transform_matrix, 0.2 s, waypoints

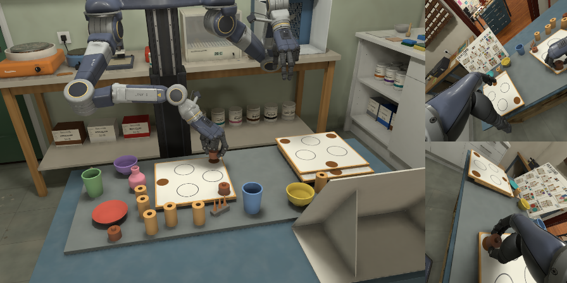R 397 117 65, 0 0 -100, 50 87 0, 27, tips 14 25 124, 24 67 126, 6 68 125, -10 42 56, -22 42 51. L 300 381 300, 0 0 -100, -100 0 0, 96, tips 15 12 123, 23 -106 124, 6 -106 125, -10 -40 66, -21 -39 60. Base. Camera 1370 -43 649, -86 14 -48, 18 98 -3
right matrix: -0.865 0.501 -0.001 0.397 0.501 0.865 0.004 0.117 0.003 0.003 -1.000 0.065; gripper: 0.027; thumb: 0.014 0.025 0.124; index: 0.024 0.067 0.126; middle: 0.006 0.068 0.125; ring: -0.010 0.042 0.056; little: -0.022 0.042 0.051
left matrix: 0.001 -1.000 -0.003 0.300 -1.000 -0.001 -0.003 0.381 0.003 0.003 -1.000 0.300; gripper: 0.096; thumb: 0.015 0.012 0.123; index: 0.023 -0.106 0.124; middle: 0.006 -0.106 0.125; ring: -0.010 -0.040 0.066; little: -0.021 -0.039 0.060
base: 0.000 0.000 0.000

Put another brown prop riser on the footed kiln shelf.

right matrix: -0.866 0.501 0.000 0.398 0.501 0.866 0.003 0.116 0.002 0.002 -1.000 0.059; gripper: 0.012; thumb: 0.016 0.036 0.122; index: 0.023 0.060 0.124; middle: 0.006 0.062 0.123; ring: -0.010 0.042 0.057; little: -0.021 0.042 0.051
left matrix: 0.001 -1.000 -0.003 0.300 -1.000 -0.001 -0.002 0.381 0.002 0.003 -1.000 0.300; little: -0.021 -0.038 0.060
